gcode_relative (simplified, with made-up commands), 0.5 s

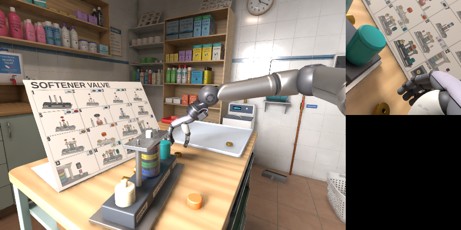R 506 -307 52, 0 1 -100, 98 20 0, 40, tips 12 13 104, 18 65 105, 3 66 105, -11 66 102. Base. Camera 232 201 271, 50 -85 -19, -86 -51 3

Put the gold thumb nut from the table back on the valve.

G91 G1 X-0.3 Y-0.3 Z-2.7 A-0.3 B-0.1 C0.0 S40.4
